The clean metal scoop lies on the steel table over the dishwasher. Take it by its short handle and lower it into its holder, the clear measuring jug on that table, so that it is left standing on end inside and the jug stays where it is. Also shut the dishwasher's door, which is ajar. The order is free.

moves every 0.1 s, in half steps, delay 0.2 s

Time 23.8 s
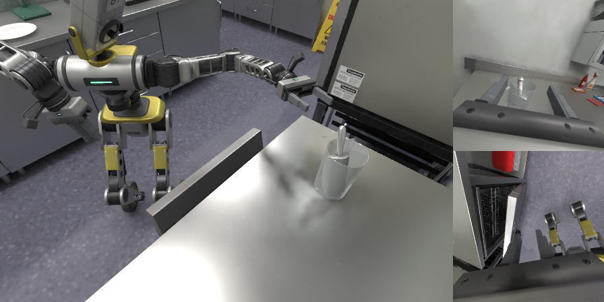C547 R406638384537593499411536529019e323567414 L567609398546495412412493454081e508633506

R519606489504526470500
R520604491504526470500
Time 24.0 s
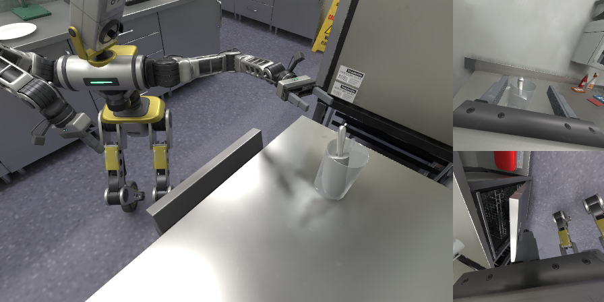C547 R408649382547588497419545537000e322571410 L567609397546495412411493454081e508633506

R522600491504526470500
R521594489504526470500
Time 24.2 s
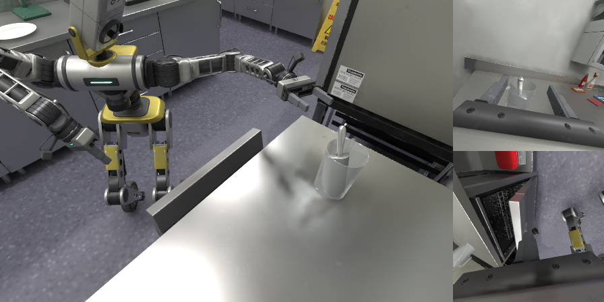C547 R411663381558581493430554547000e323575406 L567609398546495412412493454081e508633506

R521588489503526471500
R523584488502526469500
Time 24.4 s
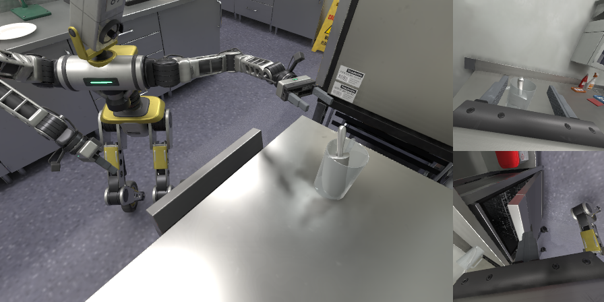C547 R413673380566575489441560555000e326580401 L567609397546495412412493454081e508633506

R525578487502526469500e525584452
R526572484504526470500e511598454
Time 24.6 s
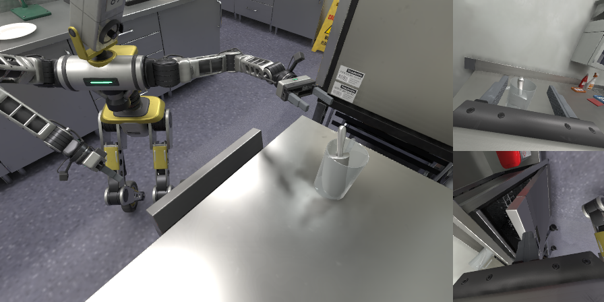C547 R415680379571569484451564559000e331587397 L567609398546495412412493454081e508633506

R528564484504526470500e498610460
R533554486504524470500e482622468
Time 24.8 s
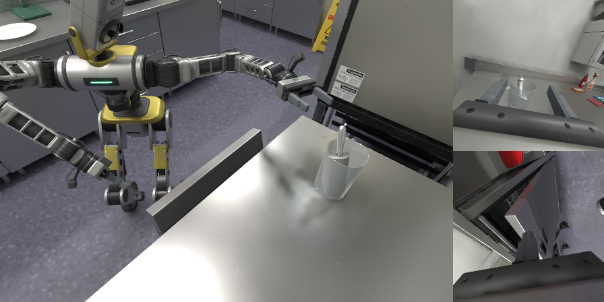C547 R417688378576561478464568564000e332597392 L567609397546495412412493454081e508633506

R536546482504526470500e478628479
R540540481504526470500e477634492 Le500500500
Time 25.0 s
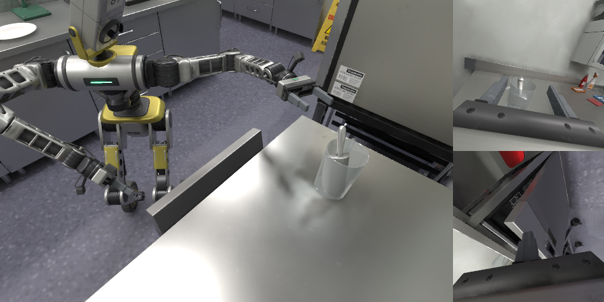C547 R421694377580553473477570568000e331610388 L567609398546495412412493454081e508633506

R552538484503524472500e493636503
R563538484503520477500e520620511
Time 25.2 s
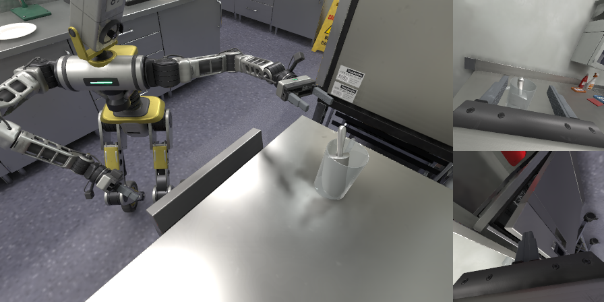C547 R426700374583542464495570571000e328624387 L567609397546495412412493454081e508633506

R568526486503512486500e543576510
R565512485
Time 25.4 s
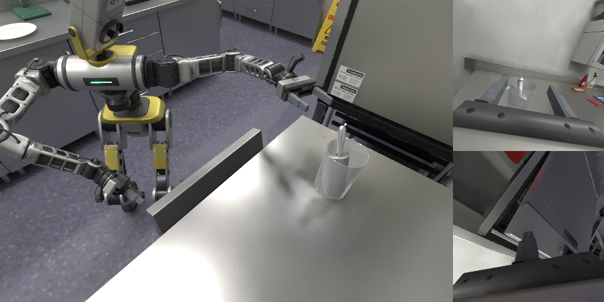C547 R433704372583536459505569572000e330637388 L567609398546495412412493454081e508633506

R559498475
R553486462
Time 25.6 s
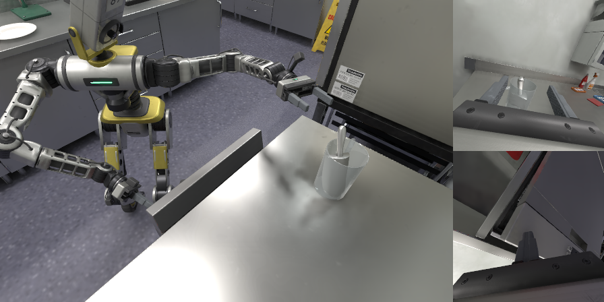C547 R439705371583536458507569572000e335642389 L567609398546495412412493454081e508633506

R553482456500500500500
R553482456
